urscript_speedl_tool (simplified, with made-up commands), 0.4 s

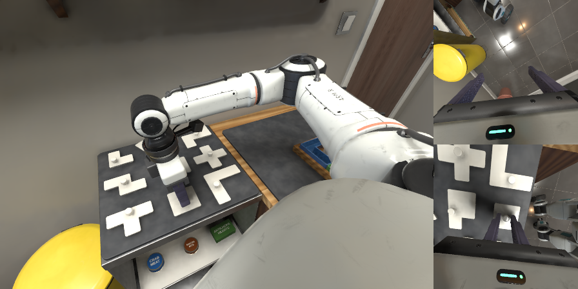R -91 445 317, 11 99 5, 43 0 -90, 29. L -467 355 -223, -1 100 0, 2 0 -100, 128. Base. Head -48 40. Camera 481, 0 64 77, 100 0 0

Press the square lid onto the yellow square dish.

right: speedl(in_tool([-0.001, 0.000, 0.001, 0.00, 0.00, 0.00]), a=5)
right: rq_move(255)
left: speedl(in_tool([0.000, 0.000, 0.000, 0.00, 0.00, 0.00]), a=5)
left: rq_move(0)
set_base([0.000, 0.000, 0.000])
set_head([0.00, 0.00])
